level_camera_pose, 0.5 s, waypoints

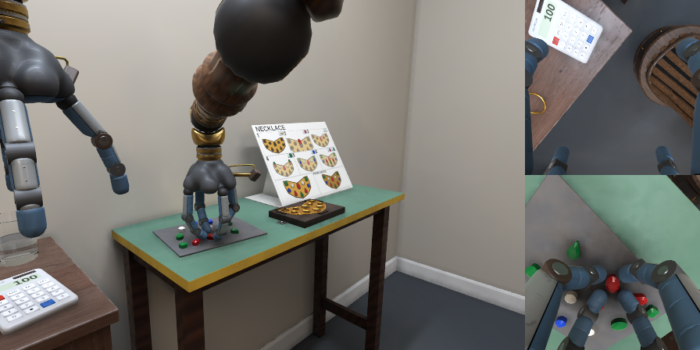R -125 297 785, 0 100 0, -80 1 -60, 29, tips 0 -24 179, 24 0 178, 0 24 178, -24 0 178. L -282 100 380, 0 100 0, 78 0 63, 195, tips 0 110 179, 110 0 179, 0 -110 179, -110 0 179. Camera 323, 0 20 98, 100 0 0
R469574446500600500420501440029t500500500i500500500m500500500r500500500 L430525345500600500578500563195t500500500i500500500m500500500r500500500

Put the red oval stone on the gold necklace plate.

R469576446500600501420501440027t500502501i498500501m500499501r502500501
